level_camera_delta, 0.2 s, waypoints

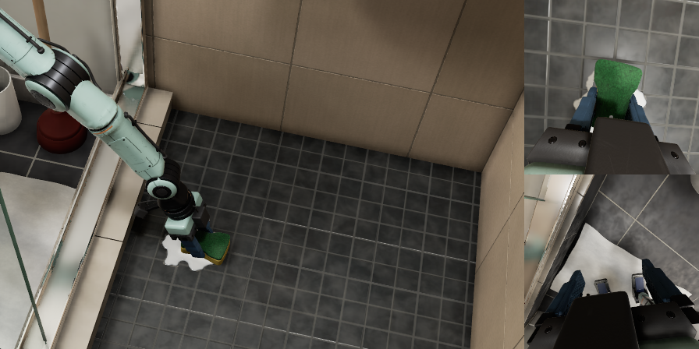R -463 1453 717, 0 100 0, -83 0 -56, 94. L -1 1651 945, 36 93 -10, -27 0 -96, 47. Camera 1766, 7 82 56, 100 -8 0

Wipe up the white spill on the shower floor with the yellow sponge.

R500500500 L460500440500500500498
